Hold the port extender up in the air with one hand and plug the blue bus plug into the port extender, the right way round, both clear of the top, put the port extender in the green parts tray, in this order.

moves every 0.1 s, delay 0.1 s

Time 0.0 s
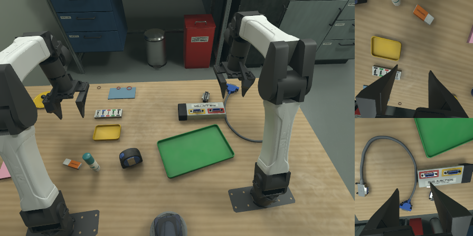C551 R551632382500600498401499486075 L405635361501600499401500486076

hold
R494504510502504500500
R485511525505510499500
R476519541508517499500
R467525552510522499500
R463527556511524499500
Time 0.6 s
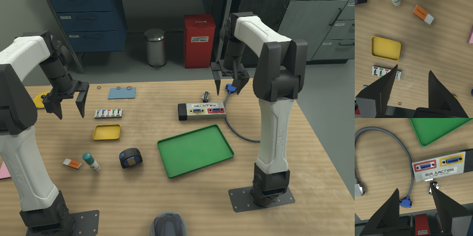C551 R545637393501600506400501503075 L405635361501600499401500486076

R463528556511524499500
R471528543508520499500
R481527525504513499500
R491522510
hold
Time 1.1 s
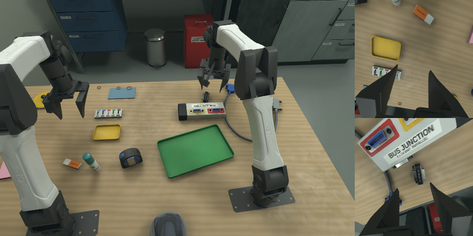C551 R534648409505599515404501528075 L405635361501600499401500486076

hold
hold
R498502500
R494503498503500499500
R490504495507500499500
R488509493507500500500
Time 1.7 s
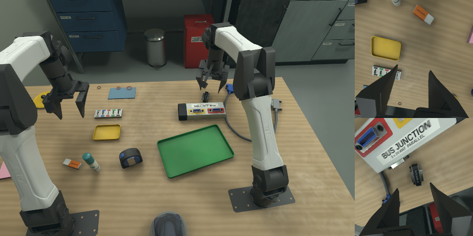C551 R532649409505598518404500528075 L405635361501600499401500486076

R489513495507500500500
R494517498504500500500
R498519497501500499500
R499511499
hold
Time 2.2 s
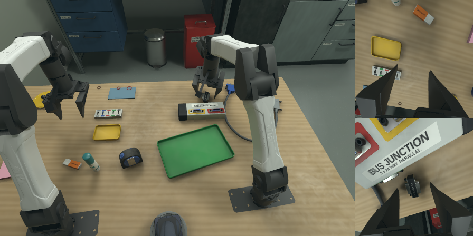C551 R529656407506597522404499528075 L405635361501600499401500486076

hold
R499503500501501500460
R499503500501501500460
R499503500500500499460
R501503499499500498460
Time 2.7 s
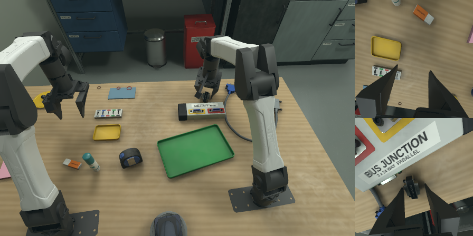C551 R529656407505597523404498528033 L405635361501600499401500486076

R501503500500500499467
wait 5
R500494500
R501478501501500500500
R500461501
R496448501
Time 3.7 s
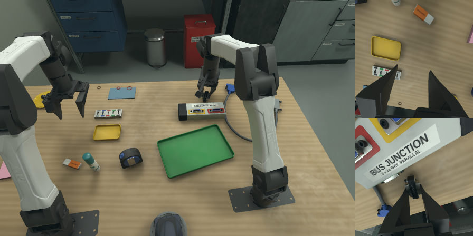C551 R529652407506597522404499528029 L405635361501600499401500486076

R487446496
R471452486
R455467474
R444483465500500500500
R439494462499500499500
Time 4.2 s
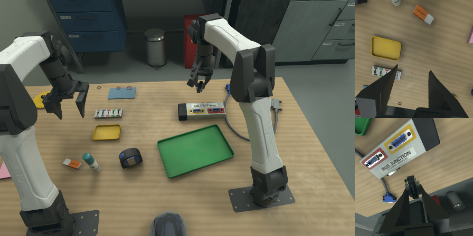C551 R515636400506597523404499528029 L405635361501600499401500486076

R436498463
R436500465
R437502466
R444510468
R456522473
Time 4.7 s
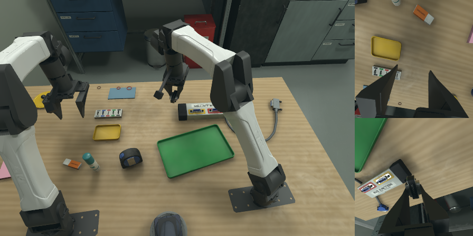C551 R488637385506597523404499529029 L405635361501600499401500486076

R471529481
R484529490501500501500
R494530496501500501500
R499533499500500500500
R501531500500500499500
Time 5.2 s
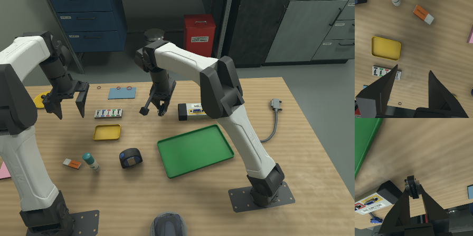C551 R481650380506597522404499528029 L405635361501600499401500486076

R501523501
R501516501
hold
hold
R502505501500500499540 L510502502498496498500
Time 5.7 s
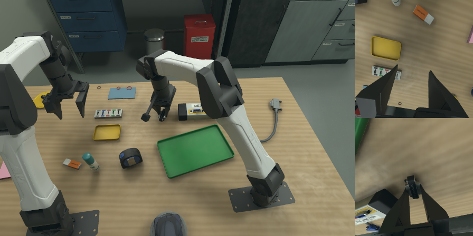C551 R481655380506597523404499528029 L405635361501600499401500486076

R502506500500500499540 L521503505496492497500
R497506502500501502533 L531505508494487495500
R489503505 L538506509493485495500
R484485507504500506500 L543506508492483494500
R489463506 L545505508492483494500
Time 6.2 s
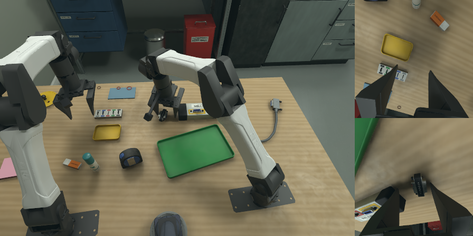C551 R483655379509597521404502528075 L415637363507600493404504471076

R503449510504501503500 L544504509492482494500
R521447513503502501500 L543503509492482494500
R542463520503504500500 L543502505490482494500
R558479528503505499500 L543501501488483493500
R567490531504506498500 L543502499487483493500
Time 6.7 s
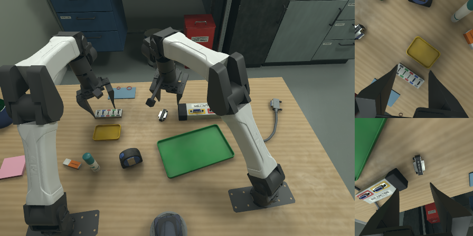C551 R490638385507596526405499531075 L434640370518598491416511447076

R569495530504505498500 L543503497486483493500
R569498529505505498500 L542503496485483494500
R569499530505505498500 L541503496485483494500
R569499530505506498500 L540502497485483494500
R568497530504506498500 L541502496485483494500
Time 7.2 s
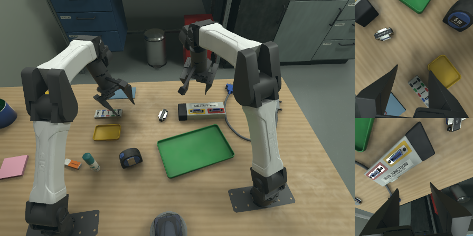C551 R523637400513594531408499539075 L454642375533593487436513424076

R568497532504506498500 L541504497486482494500
R567498533504505498500 L542506497486482494500
R566499533504505498500 L542507502488482494500
R562503532504505498500 L542509505489483494500
R550518524502504499500 L540510506491484494500
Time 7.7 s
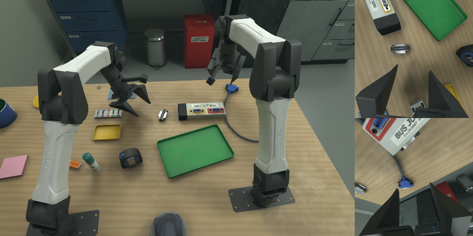C551 R551636414518592536411500546075 L472644376546587483459504409076

R537532515500503499500 L537512506493485495500
R522535507 L526514504495490497500
R511530502 L514515502
R504519500 L505510500498498499500
R501511500
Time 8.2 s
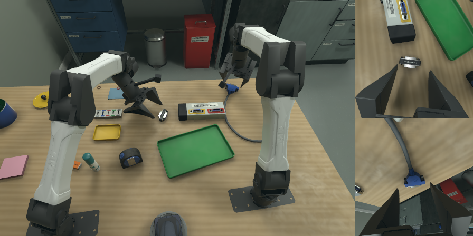C551 R561647417520591536413500549075 L481648379552584484472499404076

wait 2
L502502499
hold
R499505499500500500500 L503502500
R499509500503500500500 L510504502502497499500
R500514501507499499500 L517508504504494499500
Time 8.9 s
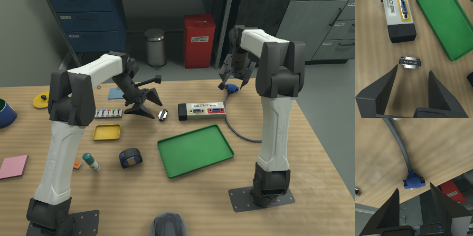C551 R561649418520591537413500549075 L483649379552584485473500404076

R500519500 L516518502503494500500
R500520500 L509523501
R500513501502500500500 L503516501501498500500
hold
hold
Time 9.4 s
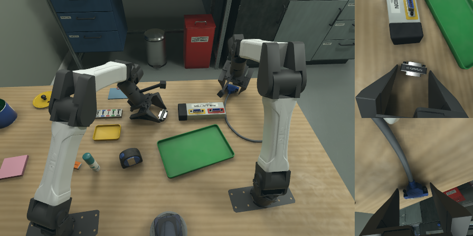C551 R561655417521589540413498548075 L486655379554583488478501402075

R500500502502500500497
R500497503503501501500
R499497502503501501497
hold
R499497502502500501497
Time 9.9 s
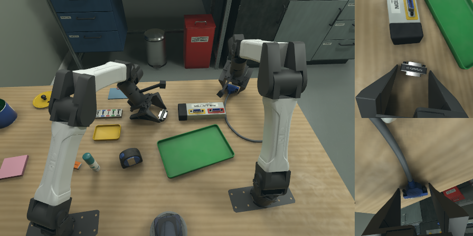C551 R561655418520589542413497549069 L486655379554583488478501402075

R500496502502499500500
R501496501502495500497
R504496499502490499500 L501507501
R504496498503485498497 L501503502
R506497498504483497500 L502499502502499501500
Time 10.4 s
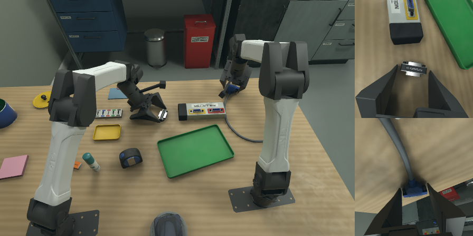C551 R562654418518588545410497543060 L486655379555583489478501402075

R506498498507481497497 L502499502
R507499498510481496500 L502499502503500501500
R507500497513483496500 L501500501503500501500
R506501497515485496500
R506502496517489496500 L502500501502499501500
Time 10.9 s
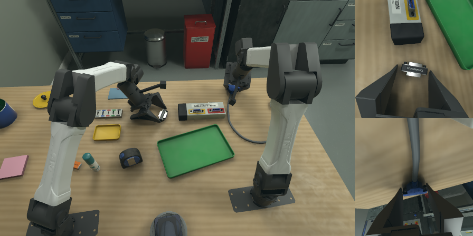C551 R564653417507578562401497515058 L487655379555583491479503402075

R506503496517493496500 L502501501502499501500
R505504495515497496500
R504505495512499496497
R503506495507500498500
R503507495502500499497
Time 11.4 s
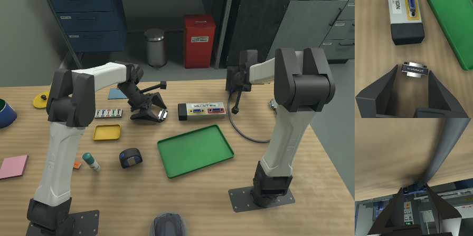C551 R565653418506561579400499508054 L487655379554583492479504402075

R501507495499500499500
R500507494498500499497
hold
R500500500500500500497 L500500500500500500500
hold
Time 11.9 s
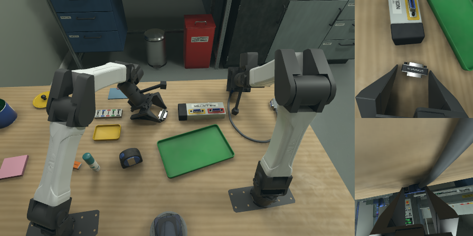C551 R564652418506560580400499508047 L487655380554583492480504402076

R501501500500500500497
hold
R499500500
hold
R504501500499500500500
R510501503
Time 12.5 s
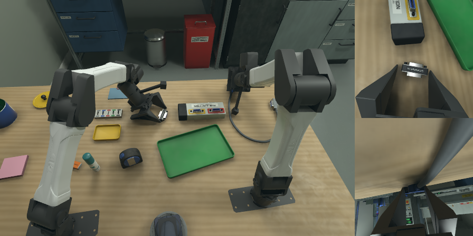C551 R565652418506560580400499508046 L487655379554583492479504402076

R517500506
R524500509
R527501511
R528501512
R525502511
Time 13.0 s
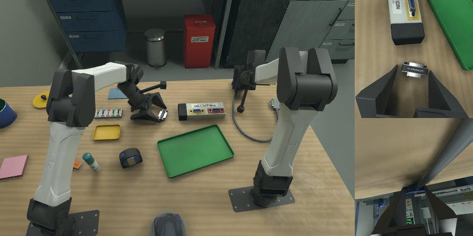C551 R573652421505560580400499508045 L487655379554583492479504402076

R520502509
R514502506
hold
hold
hold
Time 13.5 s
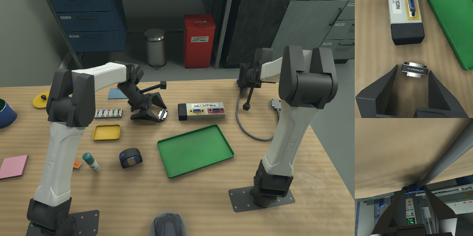C551 R578652424505560580400498508045 L487655379554583492479504402076

R503502500499500499530
hold
hold
hold
R502502501499501500500
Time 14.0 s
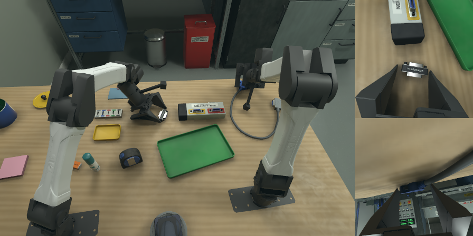C551 R578652424506560580400499508075 L487655379554583492479504402076

R500502502499504501500
R498501502498508502500
R498501503497511502500
R497501504497513503500
R498501504496514503500
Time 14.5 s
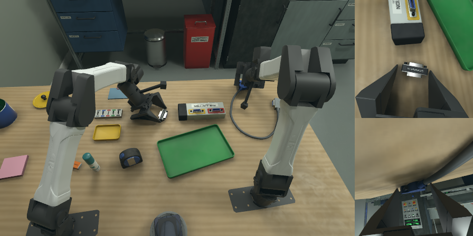C551 R578652424512562578402497517075 L487655379554583492479504402076

R499501504496514503500
R499501504497511502500
R499501503498508502500
hold
hold
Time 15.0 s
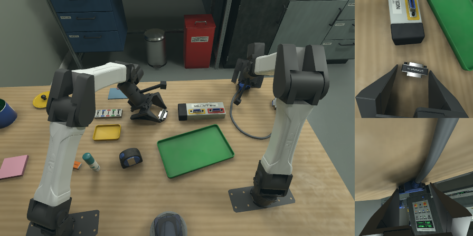C551 R577652426522565572406494534075 L487655379554583492479504402076

hold
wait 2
R499502499498504500500
R498502497497508499500
R498502495496513499500
R499502494496516499500
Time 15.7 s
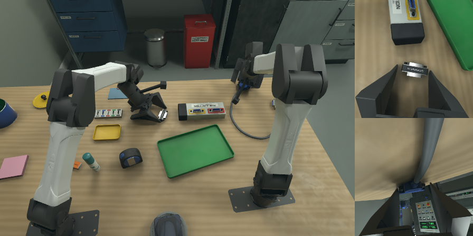C551 R577653425526567570408495539075 L487655379554583492479504402076

R499502495498518499500
R499503496500517499500
R498503496501514499500
R498503497501511499500
hold
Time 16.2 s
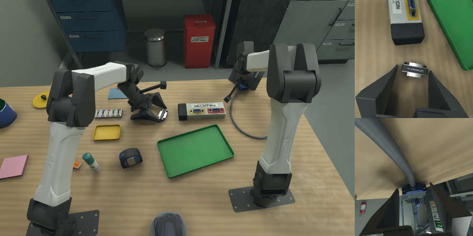C551 R576653423543567560421496561075 L487655379554583492479504402076

hold
hold
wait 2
R499503499499501500460 L501500500500500500460
R499503499499501500460 L501500500500500500460
R500503499499501499460 L500500500500500500460
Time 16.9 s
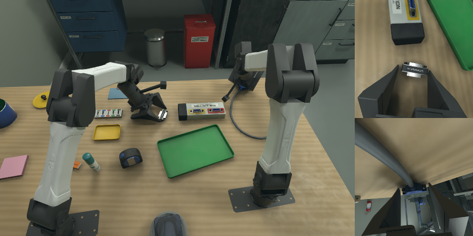C551 R576653423545567560422496563053 L487655379554583492479504402060

R500503500499500499490 L500500500500500500490
R500502500499500500490 L501500499500500500490
R500503499499500500490 L501500500500500500490
hold
R500503500
R500496500500500500500 L500495500
R500482500 L501487501501500500500
R499470496501497499500 L502479500
R493460491502492495500 L501473502
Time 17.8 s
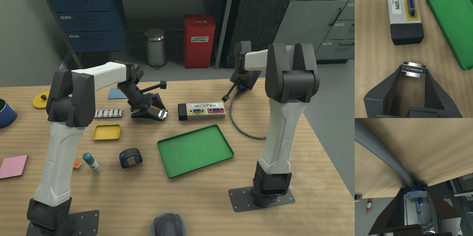C551 R576651421545568559422498562053 L487653379554584491479503402060

R489459484504486491500 L502471501503500499500
R483467475505480487500 L505473499504501499500
R480478469504476485500 L510474496507501498500
R480486466504475483500 L515476492510501496500
R481489466504475482500 L518478488513502495500
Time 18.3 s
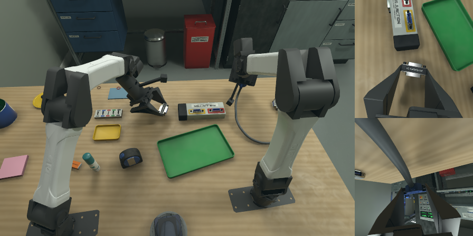C551 R569639411537558573408510538053 L489643378556583496479510403060

R481488465505475482500 L519482486515503495500
R480486465505474482500 L520485487516503495500
R480485465506474482500 L520487487516503495500
R480486465505474482500 L520487488516502495500
R481487466505474483500 L521487488515503494500
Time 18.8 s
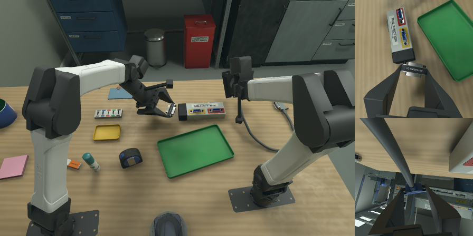C551 R561636397521548585405532506053 L497638373560579510476530407060

R480488465505474483500 L521486488516503494500
R480488465505474482500 L522486488516503494500
R479489464505474482500 L521486487516503494500
R479487465506474483500 L521486487516503494500
R479487465506474483500 L520486486516503494500
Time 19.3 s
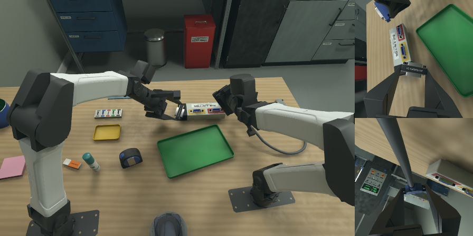C551 R551632379496542591423556470053 L506634367567570525476553419060

R478488465506474483500 L521485486516503494500
R478489464506474482500 L521484486516503494500
R478489465506474482500 L521483487516503494500
R478488466506473483500 L520484487516503494500
R477485466507473483500 L521484487516503494500
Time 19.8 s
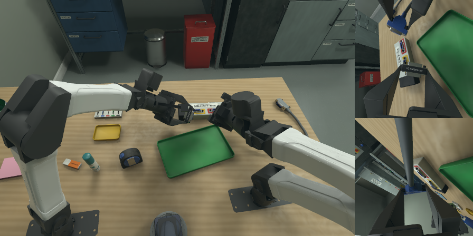C551 R542629363473541587454574450053 L515629362573558537477571433060

R480485468507475485500 L519485487515503495500
R484490473505480487500 L516486490512502496500
R491494482503486490500 L510489493509502496500
R494493491
R497491498
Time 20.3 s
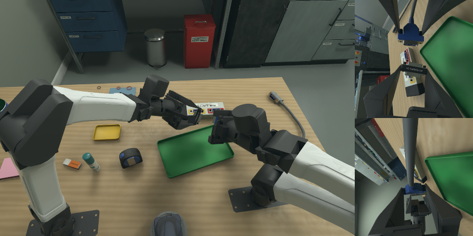C551 R536627352458545579481581444053 L520627358576549542479581445060

L502493499502500499500
hold
hold
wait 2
R495496502504500503500
R492501502504501505500
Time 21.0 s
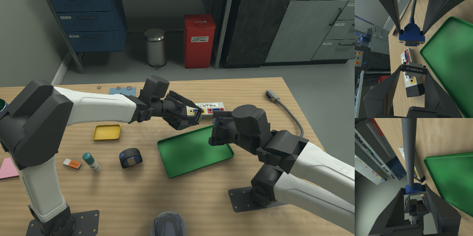C551 R536627352458545579482581444053 L520626358576549542479581445060

R488506503505503508500
R487505503505504510500
R485505504505504510500
R486503504505503509500
R487500504505502507500
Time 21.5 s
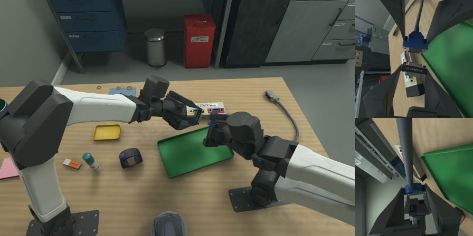C551 R531631352457537582470580448053 L520626358576549542479581445060

R489497504
R491494505503501503500
R493493504
R495492503
hold
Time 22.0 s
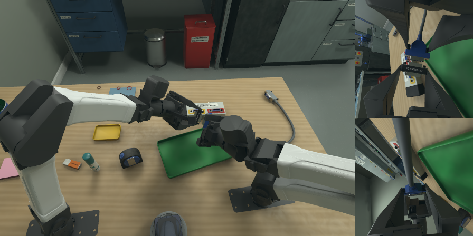C551 R527632353456534583466579450053 L520626358576549542479581445060

R498490503503501502500
hold
hold
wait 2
R497489501502501503500
R497487501502502503500
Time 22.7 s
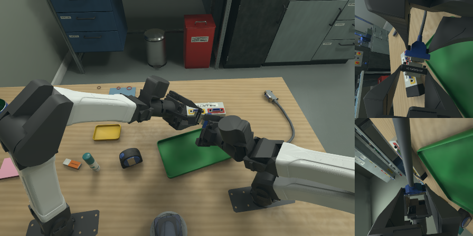C551 R527632353456534584465579450053 L520626358576549542479581445060

R496487502503502503500
R496488503503502503500
R496489503
hold
hold
